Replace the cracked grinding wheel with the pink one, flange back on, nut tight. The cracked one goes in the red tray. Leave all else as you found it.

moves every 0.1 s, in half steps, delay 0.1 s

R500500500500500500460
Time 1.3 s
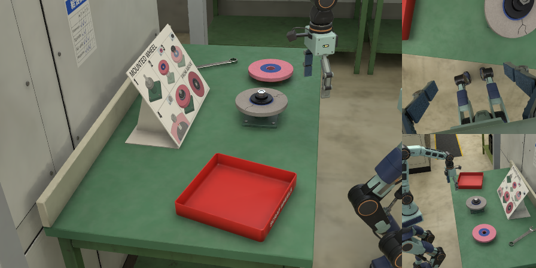C533 R576687594500600500483500599138e657585602

R495502505500510500460
R489504511500524500460
R475506524500546500460
R463508540500574500460
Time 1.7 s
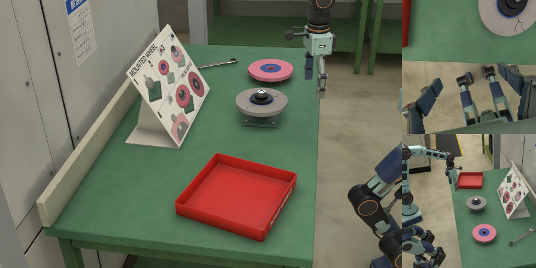C533 R573688597500600500502500600106e655586602

R452512549500592500460
R449512553500598500460
R449512553500598500465
R449512553501600502500
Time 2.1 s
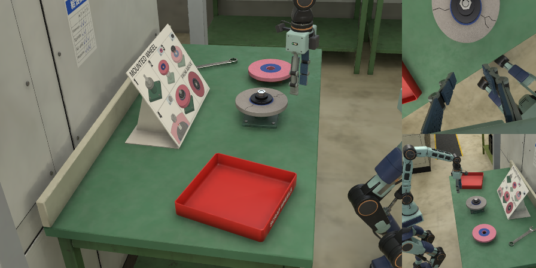C533 R563690607501600500561500579055e646588603

R447514552501602502500
R449512551499600502500
R449512553500602500500
R448512555502602501500
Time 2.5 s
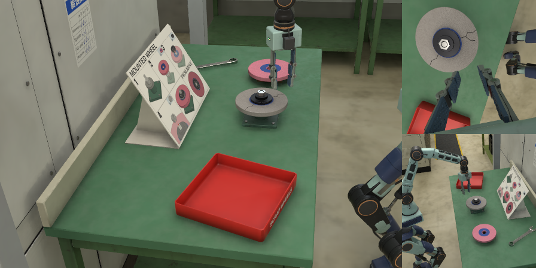C533 R551693620501600499600499505042e631595602

R449514551502598501500
R452512547501592502500
R461510539501578502500
R472506528501552502500
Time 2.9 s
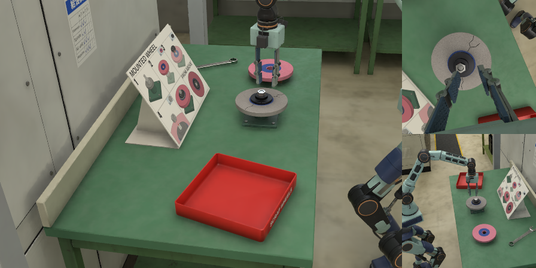C533 R541696629501600500583499445042e622601602

R486504515499528502500
hold
R498500499502502501500
hold
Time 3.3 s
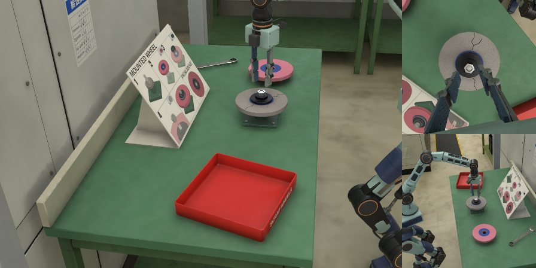C533 R538696632500600500571500430042e618604603

hold
R502502501
R502516501500496500500
R501532498
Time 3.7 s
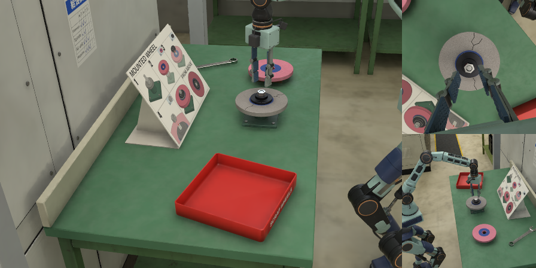C533 R538697632500600500571500430042e618604602

R501542498500496500500
R501540498
R500528500
R500520500
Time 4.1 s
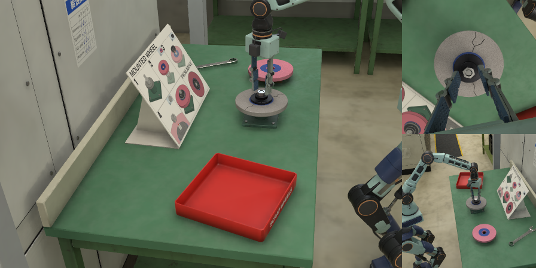C533 R538706631500600500573500432042e616606602

hold
hold
R500500500500500500460
R500500500500500500460
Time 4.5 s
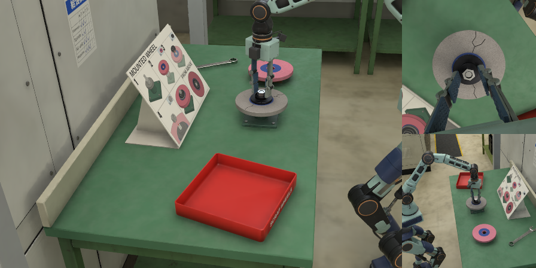C533 R538707631500600500573500432042e615607602

R500500500500500500460
R500500500500500500464
hold
hold
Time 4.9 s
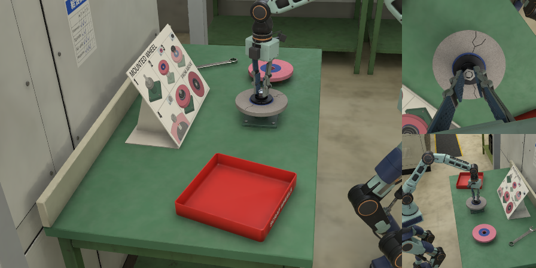C533 R538707632500600500573500432023e615607602

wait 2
R500500500500476500500
R500500500500450500500
R500500500500424500500
R500500500500404500500
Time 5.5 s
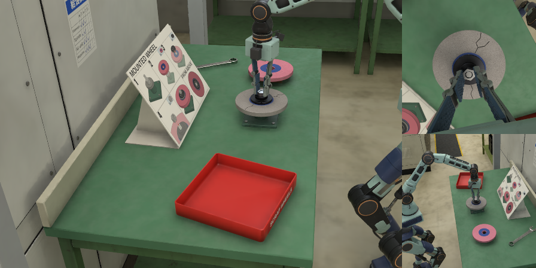C533 R538707632500600500588500452023e616606604

R500500500500394500500
R500500500500394500500
R500500500501390498500
R500500500501390498500
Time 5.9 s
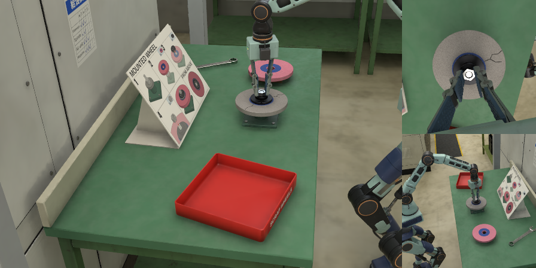C533 R538707631500600500595500531023e617605610

R500500500500392500500
R500500500498390499500
R500500500501392498500
R500500500501394498500
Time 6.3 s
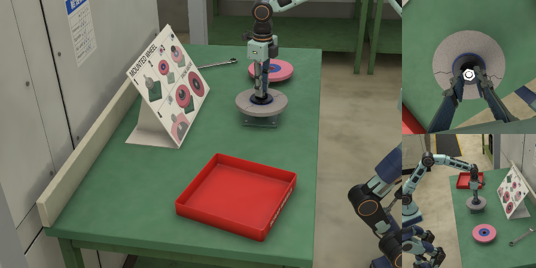C533 R538707632500600500541500591023e619604615

R500500500500394500500
R500500500500392500500
R500500500500392500500
R500500500500392500500
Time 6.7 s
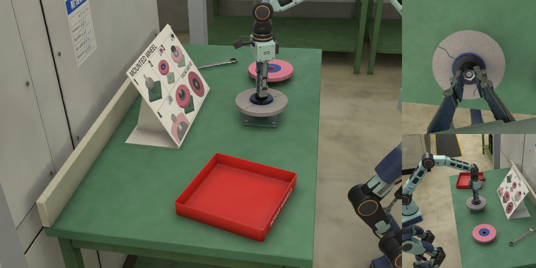C533 R538707632500600500472500596023e619605619

R500500500500394500500
R500500500500392500500
R500500500501390498500
R501500498501392498500
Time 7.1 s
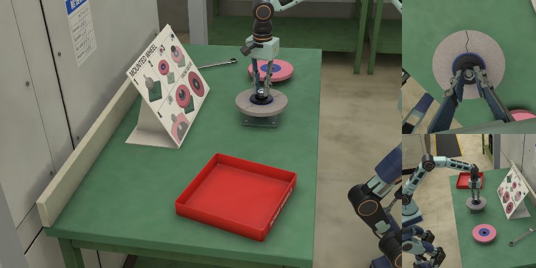C533 R538707632500600500411500545023e620605624

R501500498500394500500
R501500498498394499500
R501500498498390499500
R501500498498398499513
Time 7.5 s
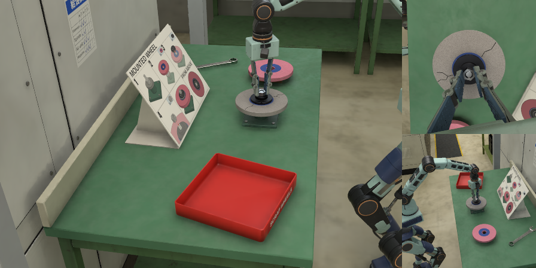C533 R538707632500600500411500455023e621607631

R500500500500438500500
R500500500500478500500
hold
hold
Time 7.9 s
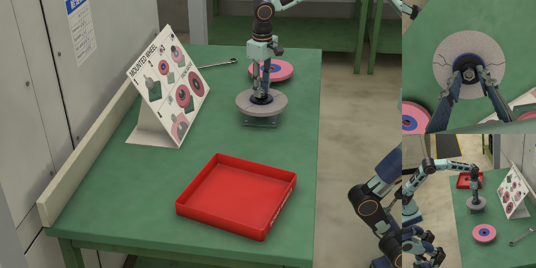C533 R538707631500600500434500424036e621607633

hold
R500500500500550500500
R500500500500598500500
R500500500500612500500
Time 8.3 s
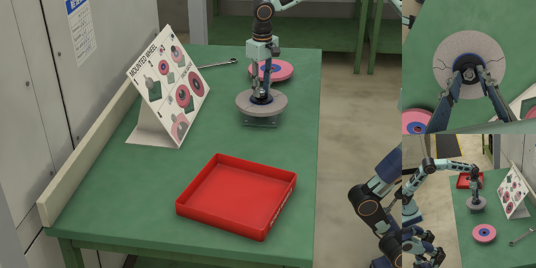C533 R538707632500600500417500444036e621607632

R500500500500616500500
R500500500500616500500
R500500500500614500500e497496481
R500498500500614500500
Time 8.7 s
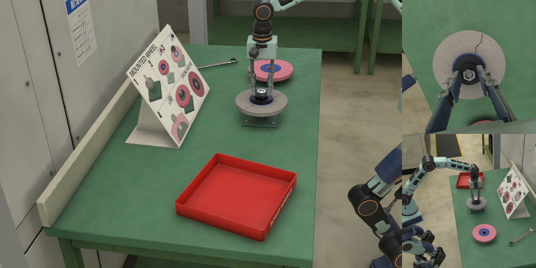C533 R538707631500600500407500537036e620605625

R500500500500614500500
R500500500500612500500
R500500500500616500500
R500500500500614500500
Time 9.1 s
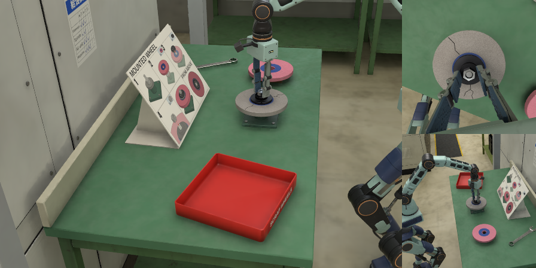C533 R538707632500600500470500595036e619605619

R500500500500612500500
R500500500500614500500
R500500500500612500500
R500500500500612500500
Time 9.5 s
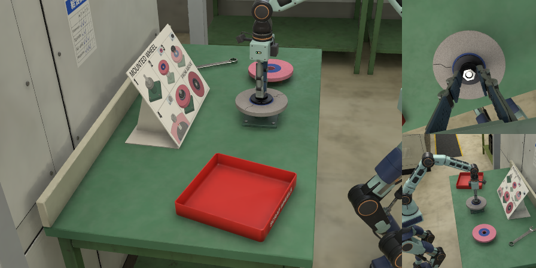C533 R538707632500600500543500590036e618604615

R500500500500616500500
R500500500500616500500
R500500500500614500500
R500500500500612500500
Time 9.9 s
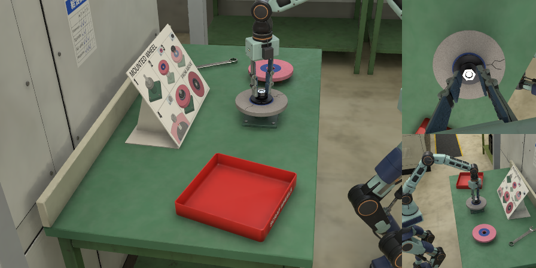C533 R538707632500600500599500514036e617605608

R500500500500614500500
R500500500500612500500
R500500500500612500500
R500500500500614500500
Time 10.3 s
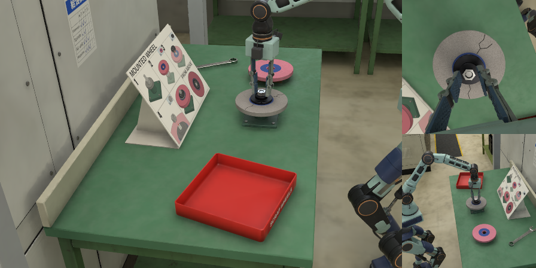C533 R538707632500600500574500433036e615606602

R500500500500606500463
R500500500500566500500
R500500500500522500500
hold
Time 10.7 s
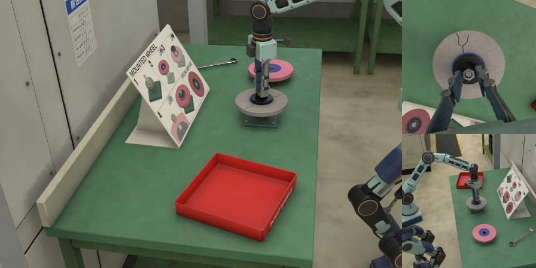C533 R538707632500600500532500405026e614608599

hold
hold
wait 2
R500500500500452500500
R500500500500404500500
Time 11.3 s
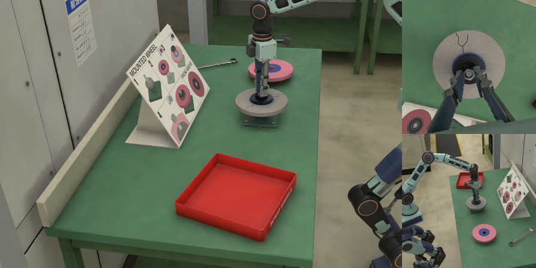C533 R538707632500600500536500407023e615607599

R500500500500386500500
R500500500500386500500
R500500500500384500500
R500500500500386500500
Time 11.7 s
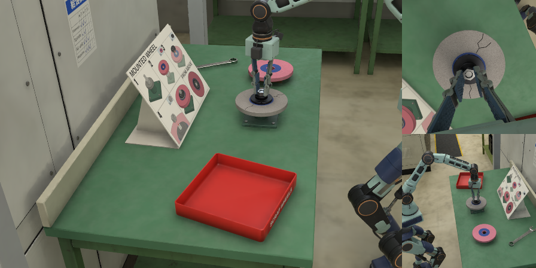C533 R538707632500600500590500457023e616606604

R500500500500386500500
R500500500500388500500
R500500500500384500500
R500500500500384500500
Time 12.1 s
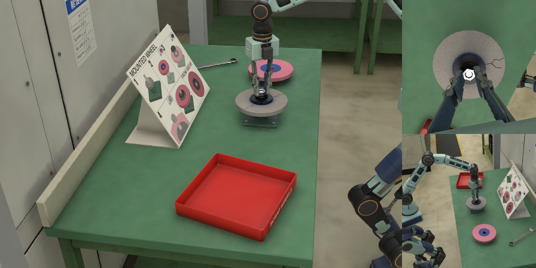C533 R538707632500600500586500551023e618605611

R500500500500386500500
R500500500500384500500
R500502500500388500500
R500502500500388500500
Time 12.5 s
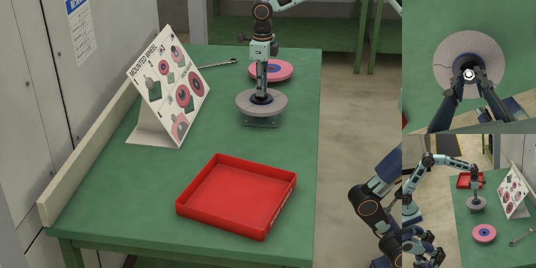C533 R538706632500600500517500599023e619604616

R500502500500384500500
R500502500500386500500
R500502500500386500500e504504532
R500502500500386500500
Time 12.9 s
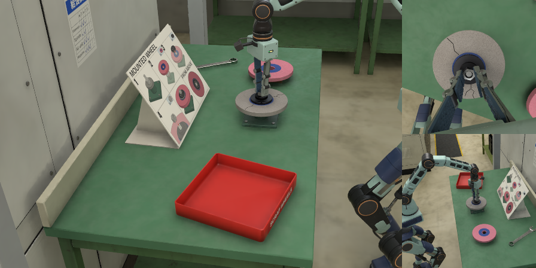C533 R538706632500600500435500576023e620605623

R500502500500388500500
R501502498500386500500
R501502498500386500500
R501502498500386500500
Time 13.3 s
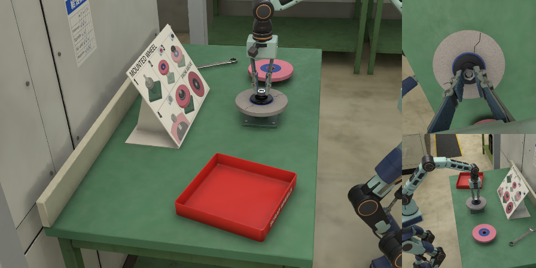C533 R538706632500600500400500499023e621606628

R501502498500386500500
R501502498500394500513
R501502498500434500500
R500502500500476500500
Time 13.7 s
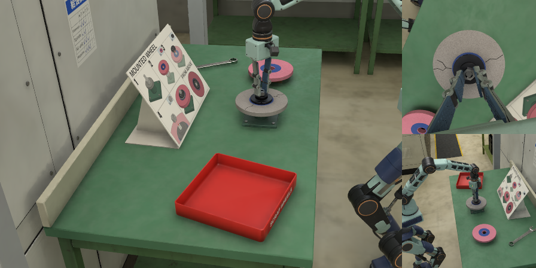C533 R538706631500600500426500432025e621607633

hold
hold
hold
R500500500500548500500
R500500500500596500500
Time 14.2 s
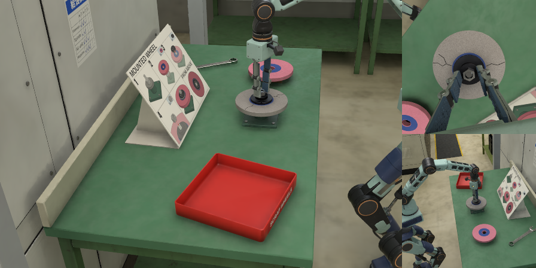C533 R538707632500600500431500428036e621607632

R500498500500614500500
R500498500500616500500
R500500500500618500500
R500500500500616500500
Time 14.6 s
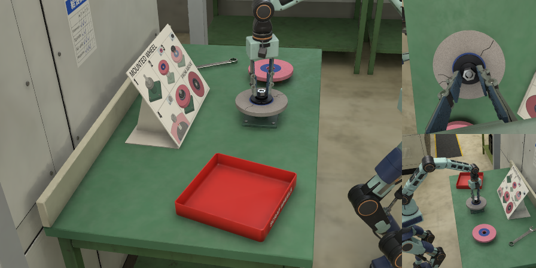C533 R538706632500600500400500506036e620605626

R500500500500614500500
R500500500500614500500
R500500500500614500500
R500500500500616500500
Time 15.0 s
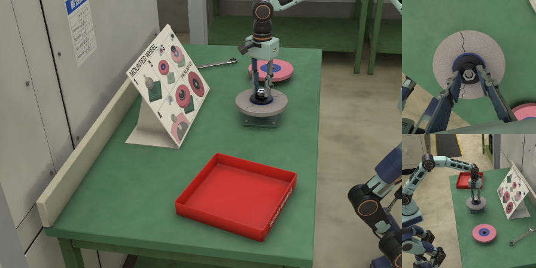C533 R538707632500600500432500573036e620605622

R501500498500614500500
R501500498500612500500
R500500500500612500500
R500500500500616500500
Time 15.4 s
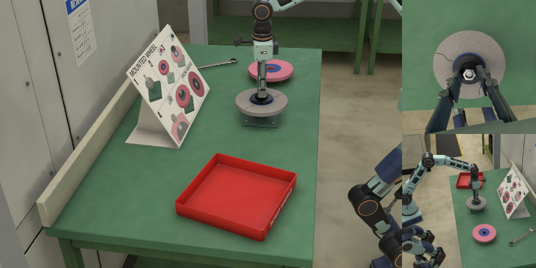C533 R538707631500600500523500597036e618604614

R500500500500612500500e494502482
R500500500500614500500
R500500500500614500500
R498500499500614500500
